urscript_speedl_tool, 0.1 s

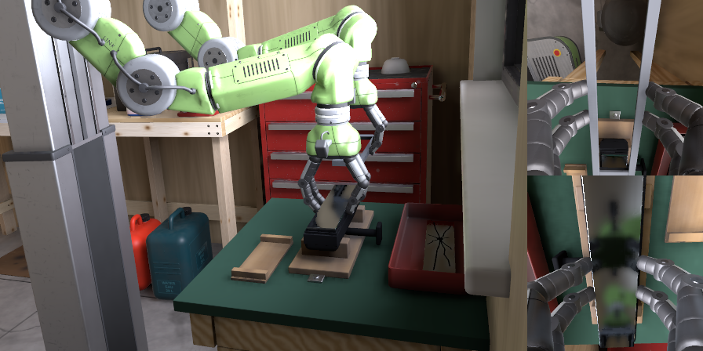R 106 330 902, 0 100 0, -94 0 33, 43, tips 18 -29 146, 18 30 146, -18 30 146, -18 -29 146. L 185 286 1135, 0 100 0, 95 0 -33, 53, tips 18 36 146, 18 -33 146, -18 -33 146, -18 36 146. Base. Camera 405, -2 29 96, 100 7 0

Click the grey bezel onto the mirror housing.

speedl(in_tool([0.000, 0.000, 0.000, 0.00, 0.00, 0.00]), a=5) # right
rq_move(199) # right
set_thumb([0.000, 0.000, 0.000]) # right
set_index([0.000, 0.000, 0.000]) # right
set_middle([0.000, 0.000, 0.000]) # right
set_ring([0.000, 0.000, 0.000]) # right
speedl(in_tool([0.000, 0.000, 0.000, 0.00, 0.00, 0.00]), a=5) # left
rq_move(179) # left
set_thumb([0.000, 0.000, 0.000]) # left
set_index([0.000, 0.000, 0.000]) # left
set_middle([0.000, 0.000, 0.000]) # left
set_ring([0.000, 0.000, 0.000]) # left
set_base([0.000, 0.000, 0.00])
